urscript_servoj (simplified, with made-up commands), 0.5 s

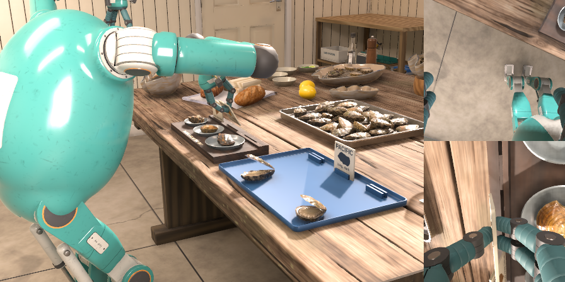R joints 92 49 -65 121 -124 101 108, 493 -101 107, 43 -12 -89, -84 32 -45, 0, tips 0 -8 144, 12 6 146, -12 7 146. L joints 120 96 -60 123 -57 106 -29, 355 279 330, 0 0 -100, 0 -100 0, 126, tips 0 75 145, 12 -74 147, -12 -74 147. Torso joints 412. Base. Camera -635 -1291 531, 63 71 -31, 74 -67 -4
right: servoj([1.6071, 0.8553, -1.1429, 2.1140, -2.1680, 1.7606, 1.8772])
right: rq_move(255)
right: set_thumb([0.000, -0.008, 0.144])
right: set_index([0.012, 0.006, 0.146])
right: set_middle([-0.012, 0.007, 0.146])
left: servoj([2.0905, 1.6773, -1.0531, 2.1511, -1.0010, 1.8439, -0.5027])
left: rq_move(0)
left: set_thumb([0.000, 0.075, 0.145])
left: set_index([0.012, -0.074, 0.147])
left: set_middle([-0.012, -0.074, 0.147])
set_torso([0.412])
set_base([0.000, 0.000, 0.0000])

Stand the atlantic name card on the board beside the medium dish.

right: servoj([1.5899, 0.8482, -1.1537, 2.1395, -2.1929, 1.7581, 1.8986])
right: rq_move(254)
right: set_thumb([0.000, 0.022, 0.124])
right: set_index([0.012, -0.019, 0.132])
right: set_middle([-0.012, -0.017, 0.132])
set_base([0.000, 0.000, 0.0002])
